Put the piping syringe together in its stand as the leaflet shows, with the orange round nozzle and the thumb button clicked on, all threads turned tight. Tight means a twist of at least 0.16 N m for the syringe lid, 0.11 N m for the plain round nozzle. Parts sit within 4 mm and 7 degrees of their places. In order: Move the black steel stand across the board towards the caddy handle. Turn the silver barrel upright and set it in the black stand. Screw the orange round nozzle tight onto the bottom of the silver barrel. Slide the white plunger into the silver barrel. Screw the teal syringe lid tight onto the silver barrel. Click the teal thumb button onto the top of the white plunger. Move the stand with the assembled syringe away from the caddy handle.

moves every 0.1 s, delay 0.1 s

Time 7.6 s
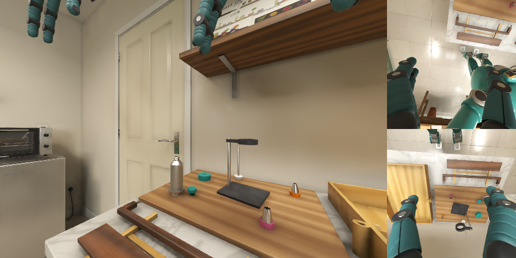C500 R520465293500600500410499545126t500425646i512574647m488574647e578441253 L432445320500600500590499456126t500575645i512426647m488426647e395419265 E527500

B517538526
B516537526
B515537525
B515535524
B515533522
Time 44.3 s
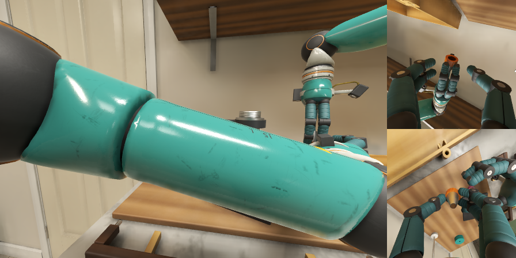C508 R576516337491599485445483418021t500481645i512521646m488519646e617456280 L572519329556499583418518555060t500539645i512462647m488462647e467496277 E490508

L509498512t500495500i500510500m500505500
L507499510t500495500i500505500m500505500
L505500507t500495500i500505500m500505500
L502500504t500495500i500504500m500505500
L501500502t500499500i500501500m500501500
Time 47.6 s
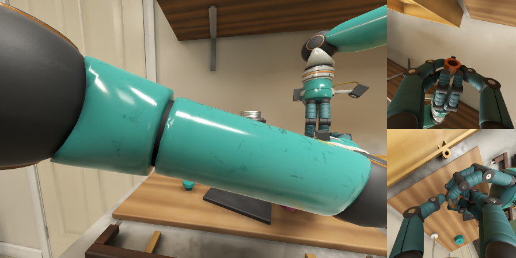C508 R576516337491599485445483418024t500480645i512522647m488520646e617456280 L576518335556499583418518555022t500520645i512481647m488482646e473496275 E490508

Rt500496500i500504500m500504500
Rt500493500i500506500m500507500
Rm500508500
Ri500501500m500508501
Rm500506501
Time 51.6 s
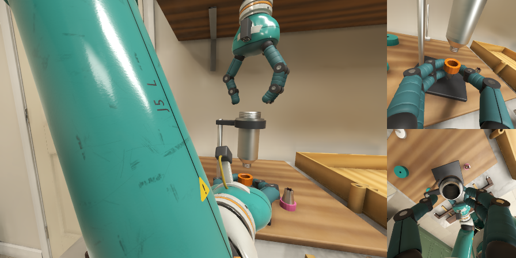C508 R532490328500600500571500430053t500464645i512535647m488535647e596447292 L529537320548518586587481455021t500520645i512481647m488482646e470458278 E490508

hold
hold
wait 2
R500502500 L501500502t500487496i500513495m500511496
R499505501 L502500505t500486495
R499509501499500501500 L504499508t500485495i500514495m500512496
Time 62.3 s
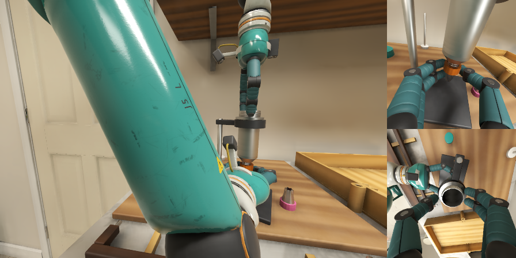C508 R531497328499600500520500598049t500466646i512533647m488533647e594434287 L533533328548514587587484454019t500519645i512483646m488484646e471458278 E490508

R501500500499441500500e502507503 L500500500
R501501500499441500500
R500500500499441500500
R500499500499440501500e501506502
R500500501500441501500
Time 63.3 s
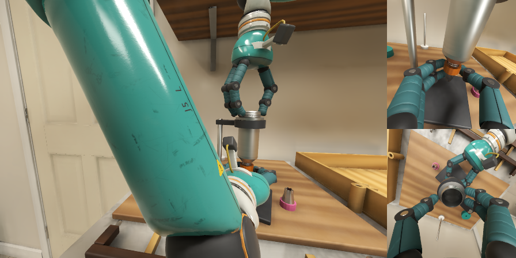C508 R532497328501600499410501456049t500466646i512533647m488533647e596443290 L533533329548513587587483454019t500519645i512483646m488484646e471458278 E490508

R499500500499440500500
R499500500499441501500
R499500500499440501500e501507502
R500500500500440501500
R499500500500443500500t500504500i500496500m500496500e501504501
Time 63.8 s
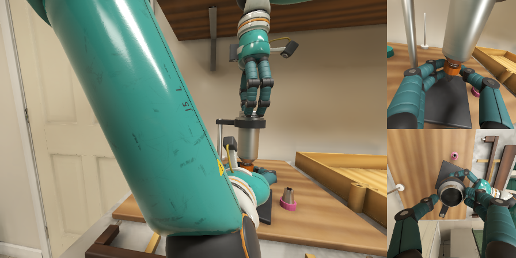C508 R531497328500600500501500400049t500466646i512533647m488533647e596447292 L533533328548514587587484454019t500519645i512483646m488484646e471458278 E490508

R499501500500452500500t500505500i500495500m500495500
R499500500500464500500t500505500i500495500m500495500
R500500500500480500500t500505500i500495500m500495500
R500500500500493500500t500505500i500495500m500495500
R500500500t500501500i500501500m500499500
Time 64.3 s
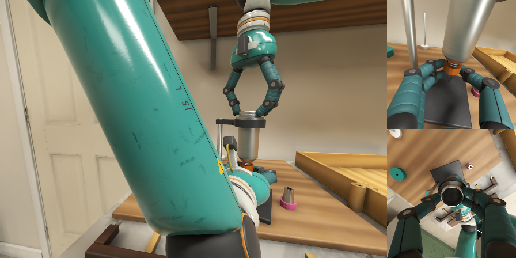C508 R531497328500600501570500429039t500471646i512528647m488528647e596449293 L533533328548514587587484454019t500519645i512483646m488484646e471458278 E490508

R500500500500503500500t500506498i500496499m500496499
R500500500500514500500t500512496i500491497m500491497
R501500500500528500500t500517494i500486496m500487496e500495498
R501500500500543500500t500516495
R501500500500554500500t500516495
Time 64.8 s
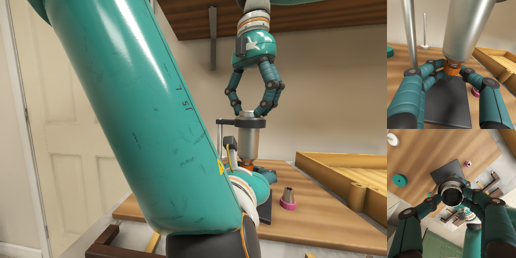C508 R531497328500600500555500416036t500473645i512527646m488526646e596448292 L533533328548514587587484454019t500519645i512483646m488484646e471458278 E490508

R501501500500558500500e500493498
R500499500501559500500
R500499500501560500500
R501499500501560500500e500493497 L500499500
R501499500500559500500
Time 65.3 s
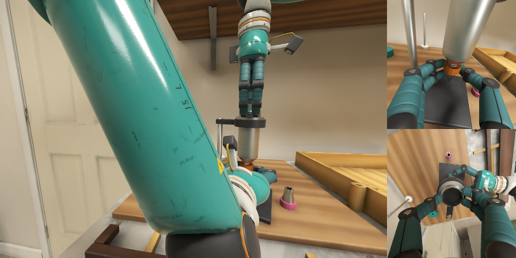C508 R532497328500600500453500412035t500474645i512526646m488526646e596445291 L533533328548514587587484454019t500519645i512483646m488484646e471458278 E490508

R500499499500559500500e499490496
R500500499500559500500
R500499499501560500500
R500500499501560500500e499492497
R500499499500560500500
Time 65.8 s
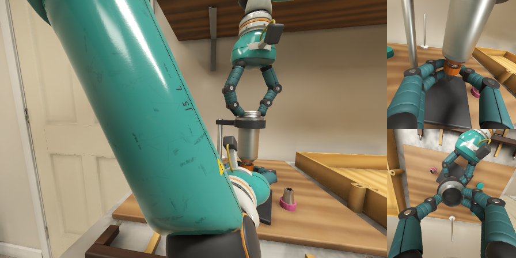C508 R532497328500600500400500504035t500474645i512526646m488526646e596441290 L533533328548514587587484454019t500519645i512483646m488484646e471458278 E490508

R500499500500560500500 L499499500
R499499500500559500500e497491497
R500499499500559500500
R499499500501560500500
R499500500500559499500e495490497
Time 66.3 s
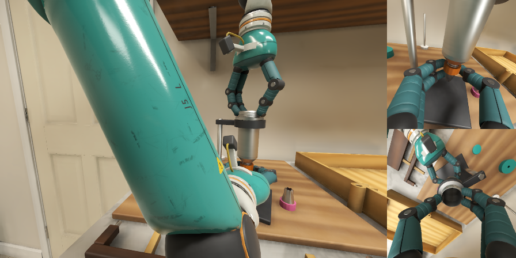C508 R532497328500600500460500592035t500474645i512526646m488526646e595437288 L533533328548514587587484454019t500519645i512483646m488484646e471458278 E490508

R499500500500557500500
R499499500501549500500
R499499500500536500500t500512497i500491498m500491498
R500499500500520500500t500504499i500497499m500497499
Rt500499500i500501500m500501500
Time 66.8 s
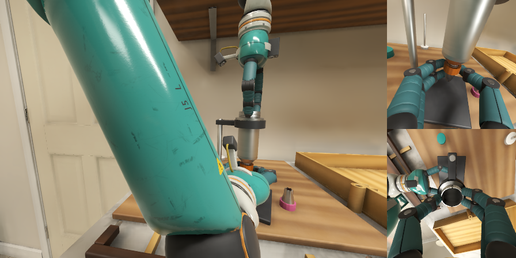C508 R531497328500600500550500586036t500473645i512526646m488526646e594433287 L533533328548514587587484454019t500519645i512483646m488484646e471458278 E490508

Rt500498500i500502500m500502500
Rt500497500i500503500m500503500
Rt500496500i500504500m500504500
Rt500495500i500505500m500505500
Ri500503500
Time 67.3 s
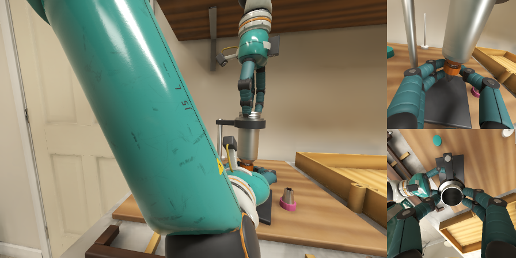C508 R531497328500600500556500583043t500470645i512530646m488529646e594433287 L533533328548514587587484454019t500519645i512483646m488484646e471458278 E490508

hold
hold
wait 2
R499501500500488500500e499499500
R500501500500473500500
R500500500499460500500
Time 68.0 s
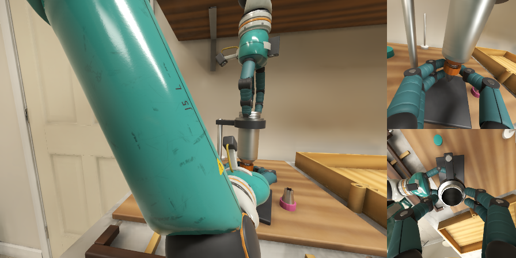C508 R531497328500600500550500587049t500466645i512532646m488533646e594433287 L533533328548514587587484454019t500519645i512483646m488484646e471458278 E490508

R500500501499451500500
R500500501500447500500e501506503
R501500500500446501500
R501500500499446501500
R501500500499446500500e501507503
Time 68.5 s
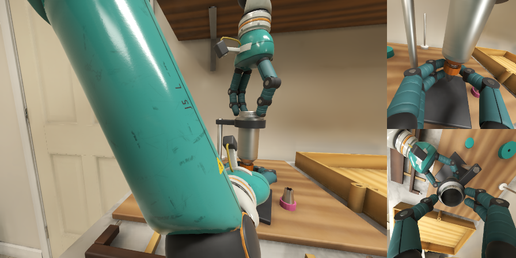C508 R531497328499600500463500593050t500466645i512532646m488533646e595437288 L533533328548514587587484454019t500519645i512483646m488484646e471458278 E490508

R500500501500446500500
R499500500500446500500
R500501500499446500500e500506503
R500500501499446501500
R500500501500446501500
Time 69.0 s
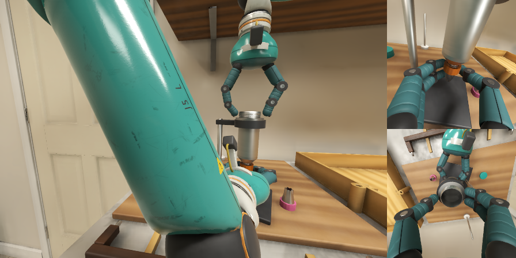C508 R532497328500600499402500518050t500466645i512532646m488533646e596441290 L533533328548514587587484454019t500519645i512483646m488484646e471458278 E490508

R500500500500446500500e500506502
R499500500500446500500
R499500500500446500500
R499502500499446500500e500506503
R499500500499446500500
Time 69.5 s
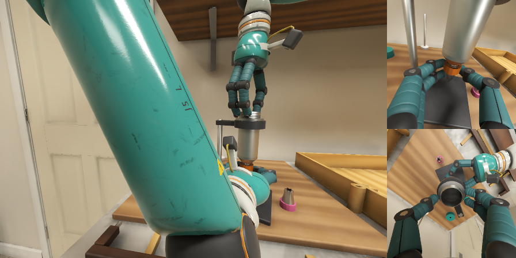C508 R532498328500600499433500426050t500466645i512532646m488533646e596445291 L533533329548514587587484454019t500519645i512483646m488484646e471458278 E490508

R499500500500446501500
R500499500500446501500e501504501
R500500500500446500500
R499500500500448500500t500504500i500496500m500496500
R499501500500456500500t500505500m500495500e500504501
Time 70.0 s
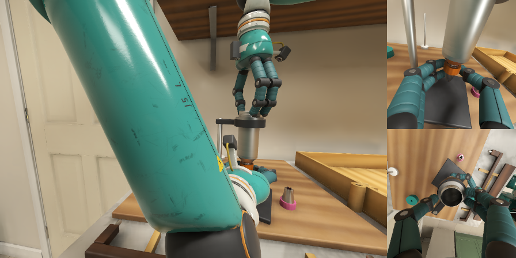C508 R531497328500600500528500404050t500466645i512532646m488533646e596447292 L533533328548514587587484454019t500519645i512483646m488484646e471458278 E490508

R500500500500467500500i500496500
R500499500500482500500t500505500i500496500m500495500
Rt500505500i500496500m500495500
Rt500500501i500501500
R500500500500502500500t500503499i500498499m500498499
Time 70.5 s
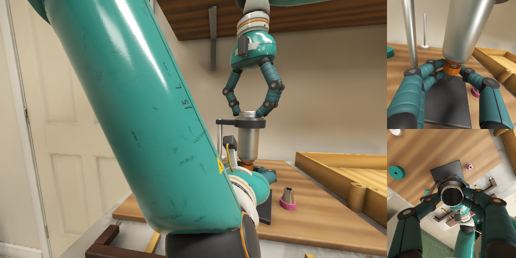C508 R531497328500600500571500430039t500472646i512528646m488527647e596449293 L533533328548514587587484454019t500519645i512483646m488484646e471458278 E490508

R500500500500513500500t500510497i500493498m500494498
R500500500500528500500t500515495i500489498m500490497
R501500500500543500500e500494498
R501500500501554500500t500514496i500489498m500490498 L500499500
R501500500501559500500m500490498
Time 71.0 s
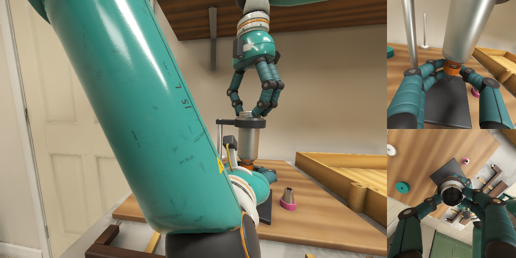C508 R531497328500600499539499408036t500473645i512527646m488526646e596448292 L533533328548514587587484454019t500519645i512483646m488484646e471458278 E490508

R501500500500560500500t500516495i500488497m500488497e500492497
R500500500500559500500
R500500500501559499500m500489497
R501500499501559499500e499493498
R500500499501560500500 L500499500
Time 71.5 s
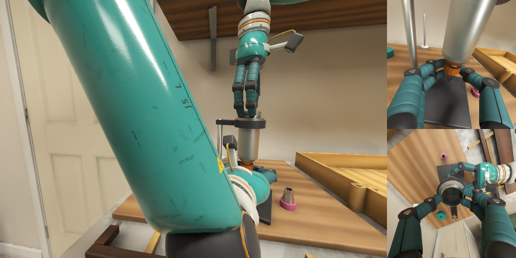C508 R532497328500600500435500424036t500473645i512527646m488525646e596445291 L533533329548514587587484454019t500519645i512483646m488484646e471458278 E490508

R500500499500560500500e499492497
R500500499500559500500
R500500500501559499500
R500501499500560499500e498491497 L499500500
R499500499500560499500
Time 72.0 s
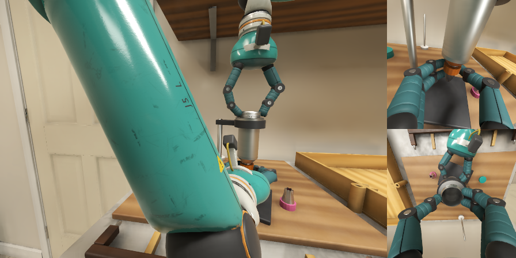C508 R532497328500600500403500525036t500473645i512527646m488525646e596441290 L533533328548514587587484454019t500519645i512483646m488484646e471458278 E490508

R499500499501559499500 L499499501
R499500499501559500500e498492497
R499500500500559500500
R498500500500559500500e497490496
R498500500500558499500
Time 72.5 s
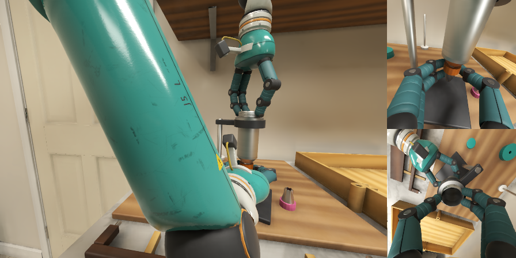C508 R532497328500600500480500598036t500473645i512527646m488525646e595436288 L533533329548514587587484454019t500519645i512483646m488484646e471458278 E490508

R498500500500549499500 L500499501
R499500501500536500500t500512496i500491498m500492498 L500499501
R499500501500520500500t500504499i500497500m500497500
R499500500500507500500t500499500i500501500m500501500
Rt500498500i500502500m500502500
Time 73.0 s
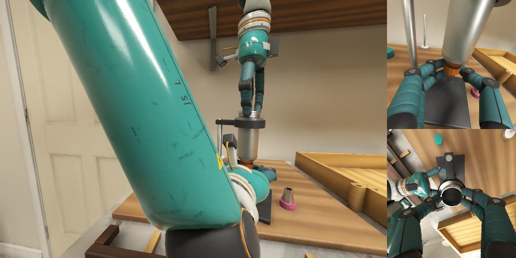C508 R531497328500600500555500584037t500472645i512527646m488525646e593433287 L533532329548514587587484454018t500519645i512483646m488484646e471457278 E490508

Rt500497500i500503500m500503500
Rt500496500i500504500m500504500
Rt500496500i500504500m500505500
hold
Rt500498500
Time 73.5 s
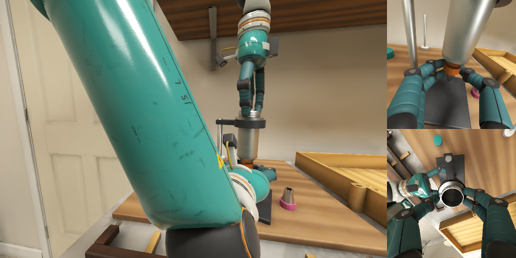C508 R531497328500600500555500583046t500468645i512531646m488530646e593433287 L533532329548514587587484454019t500519645i512483646m488484646e471457278 E490508

hold
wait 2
R500500500500486500500 Lt500482493i500514495m500513496
R501500500500471500500e501501500 Lt500481492i500515494m500513495
R501500500500457500500
R500499500499446500500 Lm500514495
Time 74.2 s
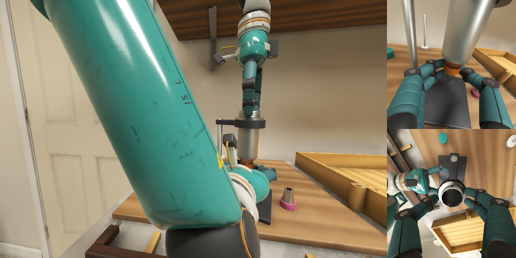C508 R531497328500600500537500593049t500466645i512533646m488533646e594434287 L533532329548514587587484454018t500519645i512483646m488484646e471457278 E490508

R501501500499441500500e503508503
R501500500500441500500
R501500500500441500500
R500500501499441500500e502508503
R500500501499441500500
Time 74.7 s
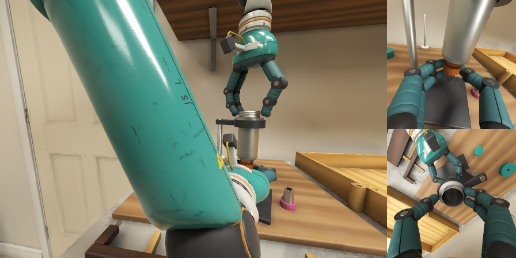C508 R532497328500600501436500577049t500466645i512533646m488533646e595438289 L533532329548514587587484454018t500519645i512483646m488484646e471457278 E490508

R500499500499440500500
R500500500499440500500e501506502
R500500501499441500500
R499500501500441500500
R499501501500440500500e501508503
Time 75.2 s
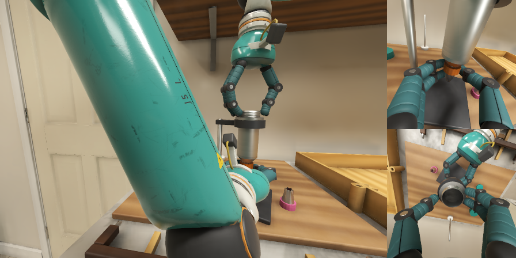C508 R532497328500600500403500476049t500466645i512533646m488533646e596442290 L533532329548514587587484454018t500519645i512483646m488484646e471457278 E490508

R500500500499441500500
R500500500499441500500e500505502
R499500500499441500500
R498499500499440500500
R499500500499440500500e500506502
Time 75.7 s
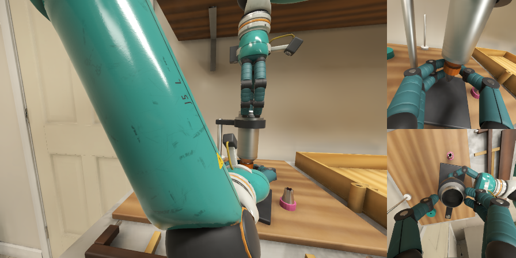C508 R532497328500600500479500402049t500466645i512533646m488533646e596446292 L533532329548514587587484454018t500519645i512483646m488484646e471457278 E490508

R500500500500443501500t500504500i500497500m500496500
R500500500500452501500i500496500
R500501500500464500500t500505500m500496500
R500500500500480500500t500504500i500496500m500496500
Rt500504500i500496500m500496500
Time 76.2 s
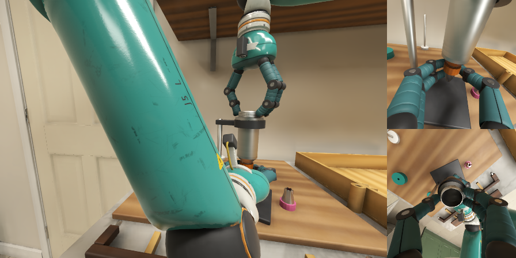C508 R531497328500600500567500426042t500470645i512530646m488529646e596450293 L533532329548514587587484454018t500519645i512483646m488484646e471457278 E490508

Rt500499500i500496500m500496500
R500500500500502500500i500496500m500501500
R500500500500513500500t500504499i500499500m500498500e499495499
R499500500500526500500t500513497i500494499m500493498
R500500500500540500500t500520494i500488496m500486496
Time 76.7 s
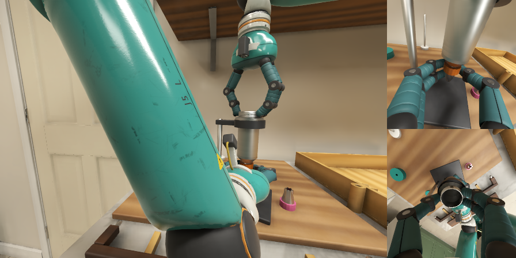C508 R531497328500600500565500424039t500470645i512526646m488528647e596449293 L533533329548514587587484454018t500519645i512483646m488484646e471457278 E490508

R500500500500550500500t500514496i500489497m500487497e499495499
R499499500500555499500t500514495i500488496m500485496
R500499500501556499500t500516495i500487497m500484496e499492498
R500500500501556500500t500519494i500485496m500483495
R500500500501556500500e500492497
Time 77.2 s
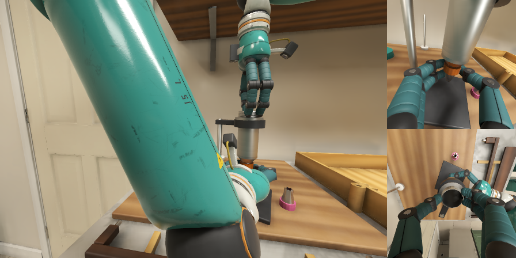C508 R532497328501600500481500402036t500474645i512525646m488527646e596446292 L533532329548514587587484454018t500519645i512483646m488484646e471457278 E490508

R499499500500556500500
R499499500500556500500t500516495i500488497m500485496 L499499500
R500500501501555500500t500518494i500487496m500484496e499492497
R500500501501556500500t500519494i500486496
R500499500500556500500
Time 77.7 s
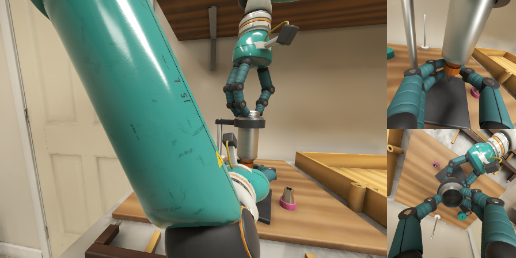C508 R532497328500600500406500467035t500474645i512525646m488527646e596443290 L533532329548514587587484454018t500519645i512483646m488484646e471457278 E490508

R500500501500556499500e498493498
R500500501500556499500
R500500500501556499500
R501499500501555500500e498490496
R501500500500556500500
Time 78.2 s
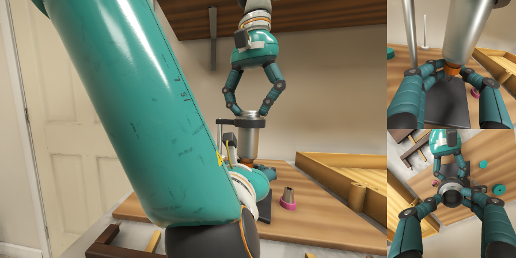C508 R532497328500600500424500565035t500474645i512525646m488527646e596439289 L533532329548514587587484454018t500519645i512483646m488484646e471457278 E490508

R500500500500556500500
R500500500500556499500
R500499500500556499500e495490497
R500500500500554500500
R500500500500545500500 L500500500
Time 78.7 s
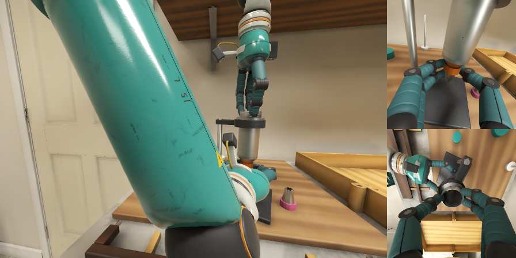C508 R531497328500600500519500598035t500474645i512525646m488527646e594435287 L533532329548514587587484454018t500519645i512483646m488484646e471457278 E490508

R500500499500534500500
R500499500500524500500t500516495i500488497m500485496
R500499500500517500500t500518494i500487496m500484495e498495498
R500500499500514499500t500516495i500488497m500485496
R500499499500513499500t500518494i500487496m500484495
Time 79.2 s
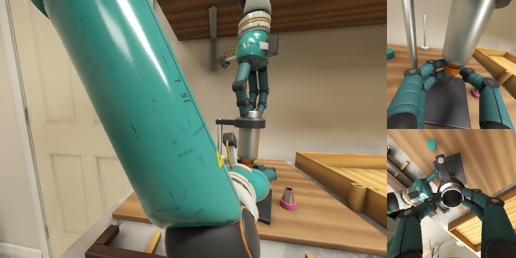C508 R531497328500600500571500570035t500474645i512525646m488527646e593432286 L533532329548514587587484454018t500519645i512483646m488484646e471457278 E490508

R500499500500513500500t500513496i500491498m500488497
R500500500500513500500
R501499500500513500500
R500499499500513500500
R500500499500513500500t500514496i500489497m500487497
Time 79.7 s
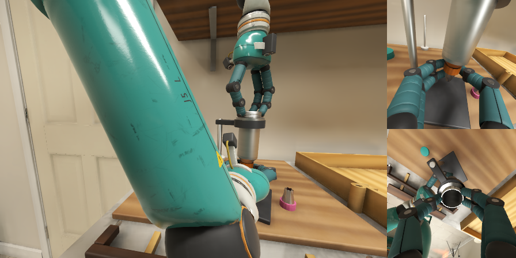C508 R531497328500600500586500550036t500473645i512525646m488527646e593431286 L533532329548514587587484454018t500519645i512483646m488484646e471457278 E490508

R500500499500513500500t500516495i500488497m500485496 L500500500
R500499499500513500500t500518494i500486496m500484495
R500499499500513500500t500519494m500483495e498495498
R500500499500513500500
R500499499500513500500t500519493
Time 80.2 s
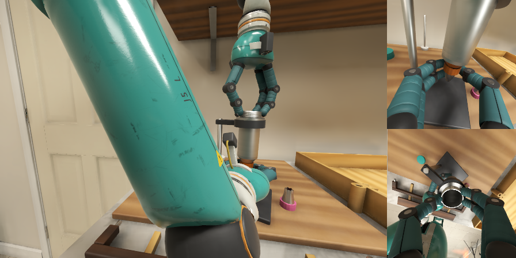C508 R531497328500600500596500528035t500474645i512525646m488527646e592430285 L533532329548514587587484454018t500519645i512483646m488484646e471457278 E490508

R500499500500514500500
R500500499500513500500
R500499499500508500500
Lt500487495i500512497m500510496
R500501499 Li500510497
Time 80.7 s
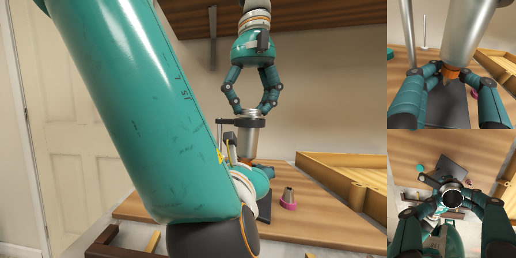C508 R531496328499600500600501506035t500474645i512525646m488527646e592429285 L533532329548514587587484454001t500509642i512490643m488493643e471457278 E490508

Lt500491497i500510497
R500501499500500499500 Lt500490497i500510497m500506499
R500501499500504499500 Lt500490496
R500501499500508499500t500517495i500485495m500482495 Lt500490496i500510496m500506498
R500501498500510499500 Lt500489495i500510496m500507497
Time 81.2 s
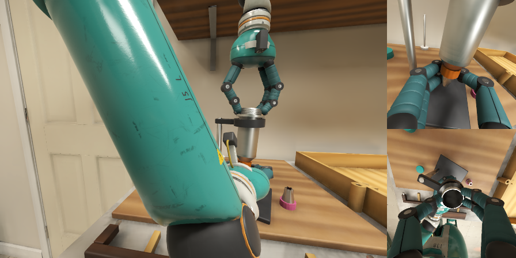C508 R531496328499600500600501501035t500475644i512525646m488528646e592429285 L533532329548514587587483454000t500506642i512494644m488497643e471457278 E490508

R500502498500510499500
R499500500500496500500 L500500500t500490496i500510496
hold
L499499499i500510496
Lt500490496i500510496m500507498
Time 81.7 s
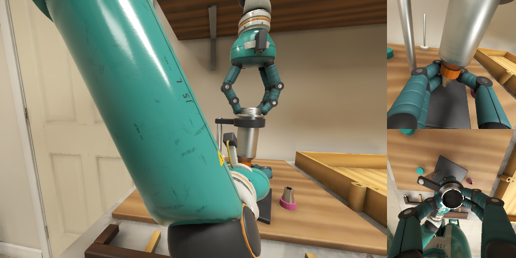C508 R531496329499600500600501499035t500474645i512525646m488527646e592429285 L533532329548514587587483454000t500504642i512495644m488498643e471457278 E490508

Li500511496
Lt500494498i500506498m500504499
Lt500499499i500501499m500500499
Lt500501499i500499499m500498499
Lt500502499i500498499m500497499
Lt500503500i500497500m500496500
Lt500508501i500492501m500492502
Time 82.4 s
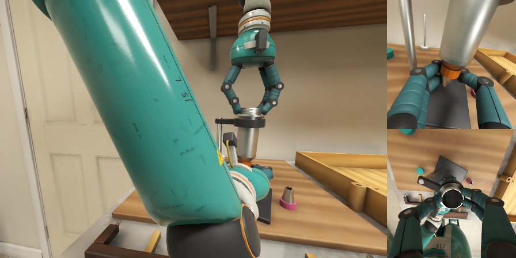C508 R531496328499600500600501499035t500474645i512525646m488527646e592429285 L533532329548514587587483454000t500507643i512492645m488495643e471457278 E490508

Lt500520502i500480501m500482503
Lt500524502i500477501m500481503
L500500499i500480500m500484502
Rt500513496i500490497m500486496 Lt500506501i500494501
R500499500t500512497i500492498m500487497 Lt500499500i500502500
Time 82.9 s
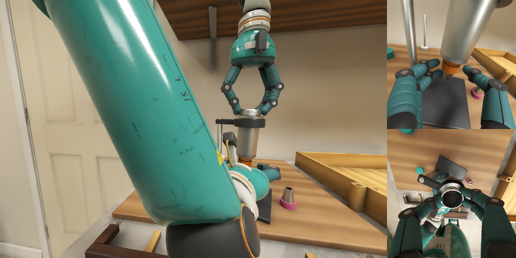C508 R531496328500600500600500499035t500474645i512524646m488527646e592429285 L533532329548514587587483454044t500532645i512468646m488475646e471457278 E490508

Lt500497500
Li500503500
hold
R500500500
R500500499
R499501499
